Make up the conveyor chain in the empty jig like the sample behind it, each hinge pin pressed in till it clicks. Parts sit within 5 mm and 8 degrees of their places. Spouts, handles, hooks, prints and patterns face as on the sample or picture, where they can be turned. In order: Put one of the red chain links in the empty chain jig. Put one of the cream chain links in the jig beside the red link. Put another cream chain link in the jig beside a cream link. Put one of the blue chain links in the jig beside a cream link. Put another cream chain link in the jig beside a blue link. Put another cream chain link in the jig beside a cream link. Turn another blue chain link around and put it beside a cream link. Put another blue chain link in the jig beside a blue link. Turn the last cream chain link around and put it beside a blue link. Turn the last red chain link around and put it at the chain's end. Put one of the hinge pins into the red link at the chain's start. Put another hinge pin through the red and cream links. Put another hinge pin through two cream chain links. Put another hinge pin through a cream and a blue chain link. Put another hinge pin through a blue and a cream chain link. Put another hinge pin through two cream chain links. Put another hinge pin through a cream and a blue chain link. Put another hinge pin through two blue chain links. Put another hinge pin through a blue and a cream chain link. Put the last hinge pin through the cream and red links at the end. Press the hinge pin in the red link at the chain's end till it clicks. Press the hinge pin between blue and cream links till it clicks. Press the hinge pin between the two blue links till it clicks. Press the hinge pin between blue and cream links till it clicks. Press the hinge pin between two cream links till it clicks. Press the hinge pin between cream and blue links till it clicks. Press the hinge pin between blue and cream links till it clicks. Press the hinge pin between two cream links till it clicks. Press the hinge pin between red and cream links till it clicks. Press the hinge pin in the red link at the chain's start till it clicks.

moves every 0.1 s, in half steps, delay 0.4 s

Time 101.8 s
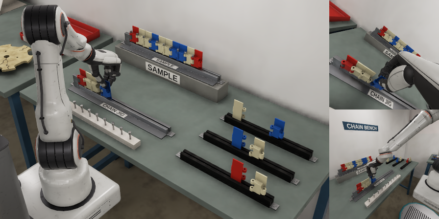C536 R438751633504600507564492576000t521556676i533576678m510576678r486561579l469559572e421631515

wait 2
R496496500
R491496504
R488496509
R487496511
R488496509
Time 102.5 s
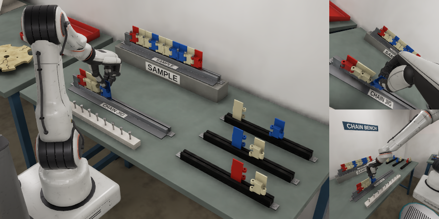C536 R438751633504600507564492576000t521556676i533577678m510576678r486561579l469559572e421631515

R490498506
hold
R498498499
hold
hold
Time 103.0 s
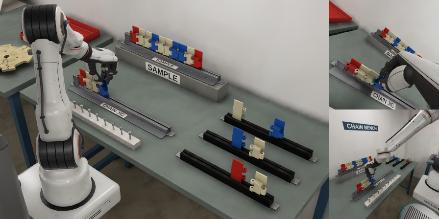C536 R434750636504600506564492576000t521556676i533577678m510576678r486561579l469559572e420631517

Rt500506498i500498499m499496498
R499498497t499500500i500499500m500499500
Rt500499500i500501500m500501500
R500498496t500499500i500502500m500502500
R500492496t500499500i500503500m500503500
R502484496t500498500i500503500m500503500
R503470495t500492500i500508500m500509500r500500504l501497503
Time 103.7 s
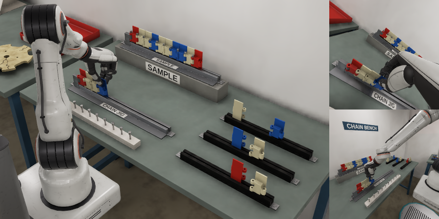C536 R433750636504600507564492576001t521555677i534577678m510576678r486561579l469559572e420631518

R507460490i500508500m500509500r500498505l501497505
R521454477r500497510l501497508
R538460464m499503500
R556472446t500499500r499500505l501499504
R568486432r500500503l500500502
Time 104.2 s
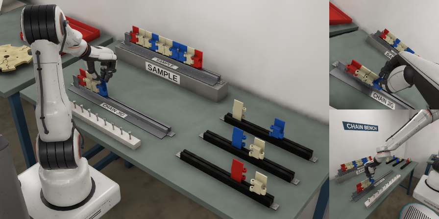C536 R434747636504600507564492576010t521551677i534582678m510581678r486560580l469559573e420631516

R575492424r500500503l500500503
R578496422498502499500
R580498423r500499502l501500502
R583498422
R584498425498502499500
